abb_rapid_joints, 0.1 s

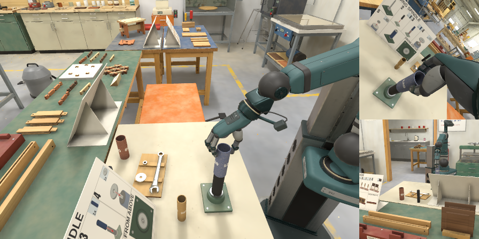R joints 61 -4 113 34 0, 303 -409 247, 0 0 -100, 49 -87 0, 35, tips 14 20 124, 21 70 125, 4 70 125. Torso joints 489. Base. Camera 762 -353 695, -74 -32 -59, -39 92 -1
MoveAbsJ [61.1,-3.8,112.6,34.5,-0.1], vmax, fine, tool0;
g_MoveTo 35.3;
Set_thumb [14.3,20.0,124.2];
Set_index [21.1,70.4,125.4];
Set_middle [3.7,70.3,125.4];
Set_torso [489.4];
Set_base [0.0,0.0,0.0];

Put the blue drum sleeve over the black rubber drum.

MoveAbsJ [61.0,-3.4,113.8,32.8,-0.1], vmax, fine, tool0;
g_MoveTo 20.7;
Set_thumb [15.2,36.4,121.2];
Set_index [20.9,60.3,123.5];
Set_middle [4.0,65.9,123.7];
